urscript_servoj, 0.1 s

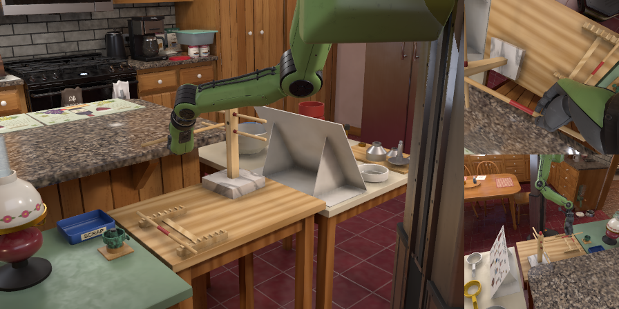R joints 1 38 74 -55 -120, 450 -600 227, 54 -82 -18, -15 12 -98, 5, tips 15 37 124, 24 57 126, 7 57 125, -10 38 58. Torso joints 925. Base. Camera 166 660 602, 9 -94 -32, -100 -8 -3
servoj([0.0250, 0.6644, 1.2934, -0.9636, -2.0867])
rq_move(241)
set_thumb([0.015, 0.037, 0.124])
set_index([0.024, 0.057, 0.126])
set_middle([0.007, 0.057, 0.125])
set_ring([-0.010, 0.038, 0.058])
set_torso([0.925])
set_base([0.000, 0.000, 0.0000])

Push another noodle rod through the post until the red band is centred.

servoj([0.0002, 0.6842, 1.2907, -0.9365, -2.0614])
rq_move(255)
set_thumb([0.016, 0.049, 0.120])
set_index([0.023, 0.050, 0.124])
set_middle([0.006, 0.052, 0.123])
set_ring([-0.010, 0.038, 0.059])
set_base([0.000, 0.000, 0.0001])
